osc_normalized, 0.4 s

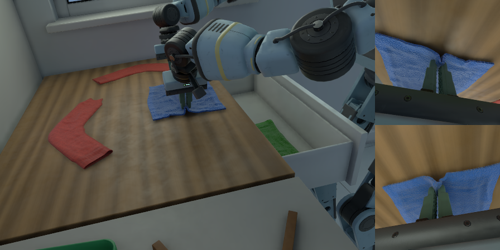R 532 -308 831, 0 21 -98, -100 1 0, 5. L 537 -98 832, 0 -41 -91, 100 -1 0, 6. Base. Camera 644 681 1225, -11 -85 -51, -98 19 -10

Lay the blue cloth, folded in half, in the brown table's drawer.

[-0.067, -0.003, 0.478, -0.004, 0.009, 0.001, 1.00, -0.067, 0.003, 0.472, 0.004, 0.018, -0.001, 0.87, 0.000, 0.000, 0.000]
